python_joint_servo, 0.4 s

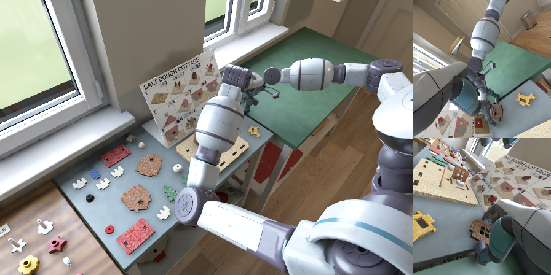R joints 99 65 -87 93 -65 34 132, 762 -312 7, 12 16 -98, 56 80 20, 43, tips 24 23 135, 30 119 155, 9 54 93. L joints 84 7 -49 101 58 -76 -24, 678 -248 198, 25 -19 -95, 0 98 -20, 21, tips 22 -37 153, 30 -78 154, 6 -78 154. Torso joints 394. Base. Camera 226 533 926, 42 -50 -75, -72 -69 6
right.servo_j([1.723, 1.128, -1.517, 1.617, -1.129, 0.586, 2.296])
right.gripper.move(0.043)
right.move_thumb(0.024, 0.023, 0.135)
right.move_index(0.030, 0.119, 0.155)
right.move_middle(0.009, 0.054, 0.093)
left.servo_j([1.464, 0.122, -0.848, 1.770, 1.018, -1.320, -0.419])
left.gripper.move(0.021)
left.move_thumb(0.022, -0.037, 0.153)
left.move_index(0.030, -0.078, 0.154)
left.move_middle(0.006, -0.078, 0.154)
torso.move(0.394)
base.move(0.000, 0.000, 0.000)

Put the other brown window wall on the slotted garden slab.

right.servo_j([1.719, 1.125, -1.521, 1.612, -1.123, 0.582, 2.286])
right.gripper.move(0.040)
right.move_thumb(0.024, 0.025, 0.133)
right.move_index(0.022, 0.112, 0.155)
left.servo_j([1.465, 0.121, -0.847, 1.768, 1.019, -1.320, -0.420])
left.gripper.move(0.020)
left.move_thumb(0.021, -0.037, 0.153)
torso.move(0.393)
